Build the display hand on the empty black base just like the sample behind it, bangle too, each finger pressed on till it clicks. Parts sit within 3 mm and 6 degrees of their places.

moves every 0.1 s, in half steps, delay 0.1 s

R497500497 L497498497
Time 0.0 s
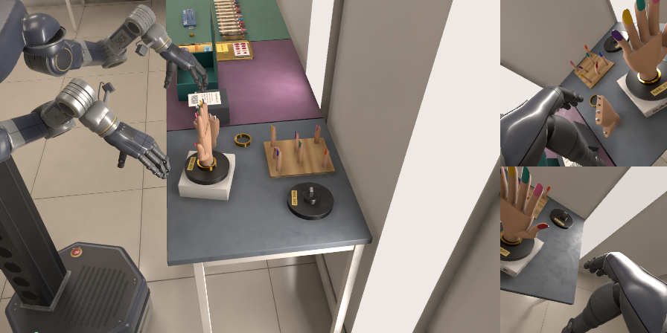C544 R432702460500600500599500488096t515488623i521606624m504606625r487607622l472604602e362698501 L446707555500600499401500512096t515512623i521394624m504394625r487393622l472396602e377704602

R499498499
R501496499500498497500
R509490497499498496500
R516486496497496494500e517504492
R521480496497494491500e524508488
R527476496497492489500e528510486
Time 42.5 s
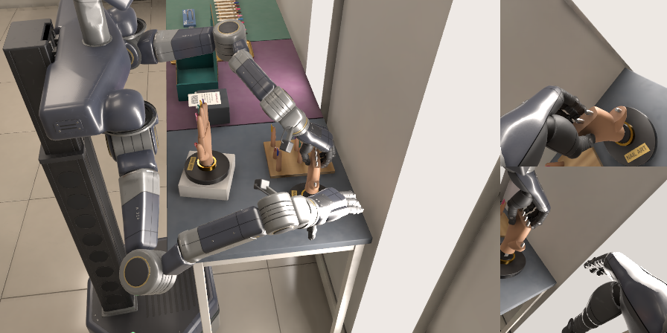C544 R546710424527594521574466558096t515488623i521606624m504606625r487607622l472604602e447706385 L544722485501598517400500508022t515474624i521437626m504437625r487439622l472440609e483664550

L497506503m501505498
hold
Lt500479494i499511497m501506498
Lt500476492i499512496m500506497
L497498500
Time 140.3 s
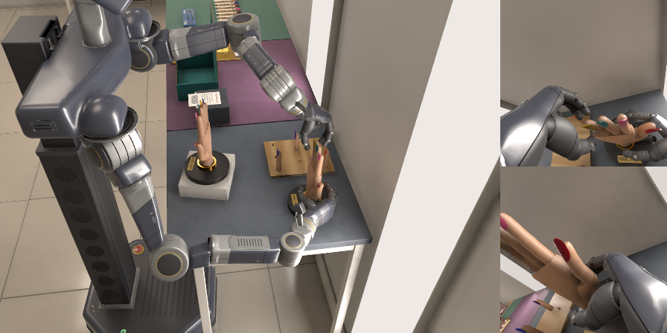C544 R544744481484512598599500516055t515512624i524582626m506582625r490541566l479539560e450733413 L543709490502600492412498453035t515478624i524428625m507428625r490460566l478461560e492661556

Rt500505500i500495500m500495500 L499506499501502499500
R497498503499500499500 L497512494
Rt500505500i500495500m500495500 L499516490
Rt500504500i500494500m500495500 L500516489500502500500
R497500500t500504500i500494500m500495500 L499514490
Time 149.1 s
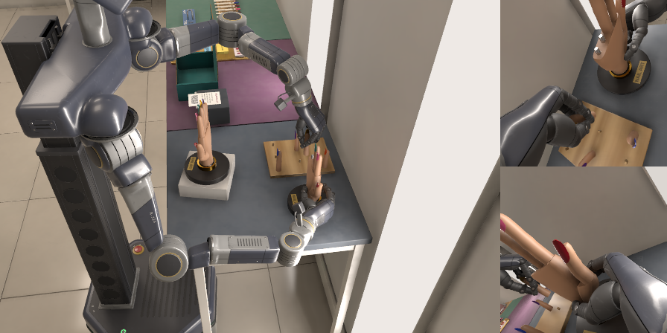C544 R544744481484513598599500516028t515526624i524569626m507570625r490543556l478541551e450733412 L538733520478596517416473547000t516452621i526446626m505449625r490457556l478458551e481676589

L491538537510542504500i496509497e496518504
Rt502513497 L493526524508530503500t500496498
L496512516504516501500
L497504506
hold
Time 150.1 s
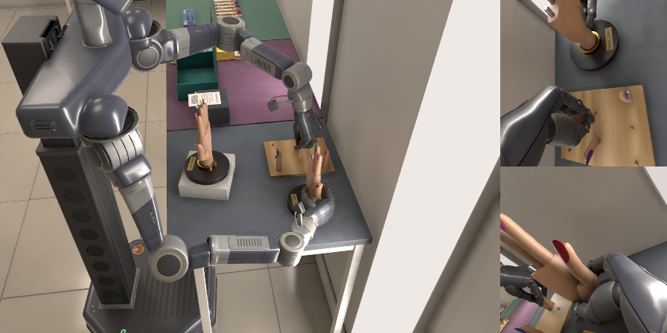C544 R544744481484513598599500516028t515526624i524569626m507570625r490543556l478541551e450733412 L536744531483593534441463572000t516451621i526446626m505448625r490457556l478458551e480680591

L499510496
L499510499
L497510500
L497510500
L497510500
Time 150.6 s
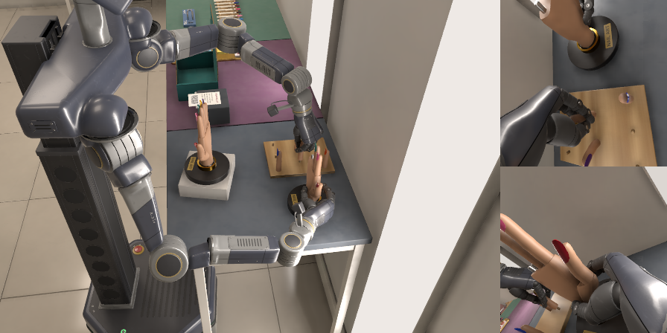C544 R544744481484513598599500516028t515526624i524569626m507570625r490543556l478541551e450733412 L537746530484592536440462571000t516451621i526446626m505448625r490457556l478458551e480681590

L499510501
L499510501
L497508500
hold
hold
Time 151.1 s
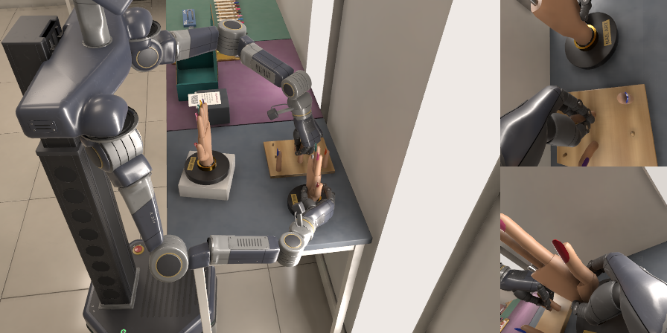C544 R544744481484513598599500516028t515526624i524569626m507570625r490543556l478541551e450733412 L537749530484592536440462571000t516451621i526446626m505448625r490457556l478458551e480683589

hold
Lt500507501i500497500m500501500l501500500
Lt500508502
Lt500509502i501493502m500501500
L499500501t499509502i501493502
Lt498508501i501493502m501502499
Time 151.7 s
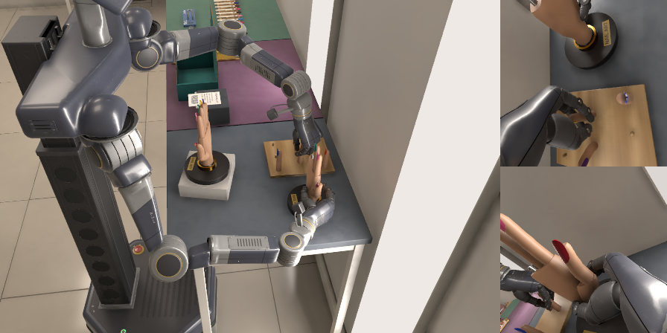C544 R544744481484513598599500516028t515526624i524569626m507570625r490543556l478541551e450733412 L537749530484592536440462571000t516459623i527443626m504447627r490457556l479458551e480683589

Lt498508501i501493501m500501499
Lt498508500
Lt498509500i501493501
Lt499507500
Li500493501
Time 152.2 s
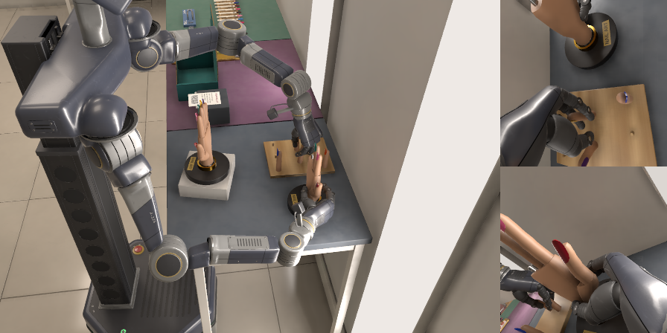C544 R544744481484513598599500516028t515526624i524569626m507570625r490543556l478541551e450733412 L537749530484592536440462571012t514470624i528441627m504445627r490457556l479458551e480683589

hold
hold
L496502504i500485502
L493502507
L493502507i499485502
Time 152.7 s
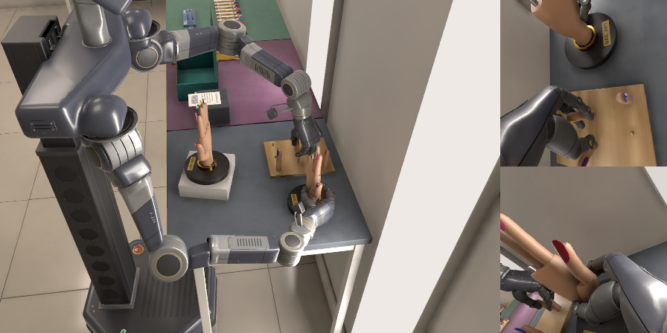C544 R544744481484513598599500516028t515526624i524569626m507570625r490543556l478541551e450733412 L536749530484592536441462571018t513475624i527439627m504444627r490457556l479458551e480683590

Ri499490498m499492498 L494504508i499485502
L494504508i499485501m501504499
L493506510i500485501
L494506511i501485501
L494506511i502486501
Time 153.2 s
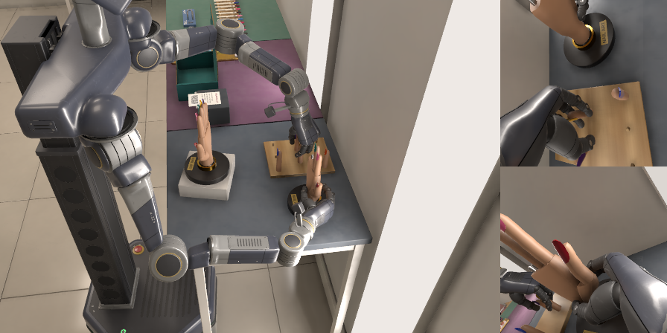C544 R544744481484513598599500516028t515526624i524569626m506570625r490543556l478541551e450733412 L535749531484592535441462571023t513476624i527432628m503442628r490457556l479458551e479683592

Li503486500
Li504486500
Li504486499
Li503486498
Li503486497
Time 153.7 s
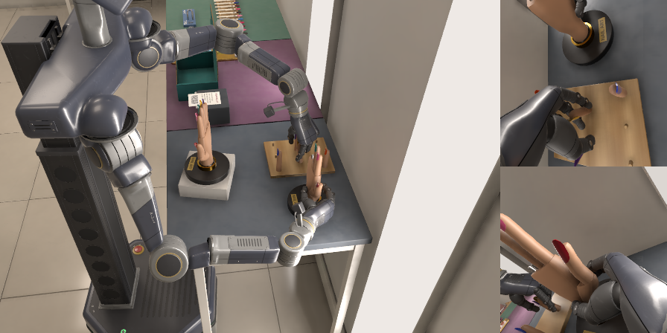C544 R544744481484513598599500516028t515526624i524569626m506569625r490543556l478541551e450733412 L534749533484592536441462571030t513476624i533414628m504446626r490457556l479458551e478683592

Lt500501500i496489498
Li494496499
Li493500500
L501498499i493501500
L510498496i493500500
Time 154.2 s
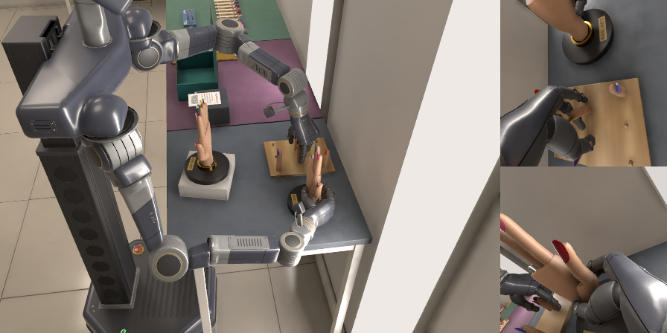C544 R544744481484513598599500516028t515526624i524569626m506569625r490543556l478541551e450733412 L534750533484592536440462571037t513476624i530401626m504447626r490457556l479458551e478683592

L514498495e513496482
L514496495e513490485
L514494497i499500500e510494487
L511494497
L507494499
